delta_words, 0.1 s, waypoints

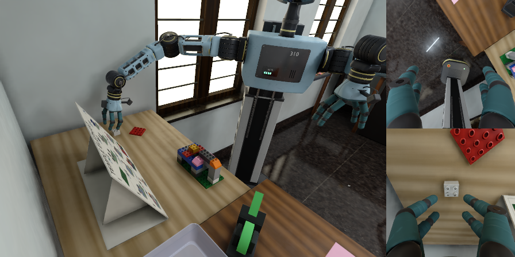R -347 566 893, -16 98 -13, 64 0 -77, 46, tips 18 -31 131, 19 31 131, -19 30 131, -19 -30 131. L 491 312 606, 0 100 1, -100 0 -1, 112, tips 19 66 131, 19 -66 131, -19 -66 131, -19 66 131. Base. Camera 624, 4 53 85, 100 -8 0

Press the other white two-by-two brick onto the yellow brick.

R near 1 tipaway 0t500500500i500500500m500499500 L right 1 B500500500
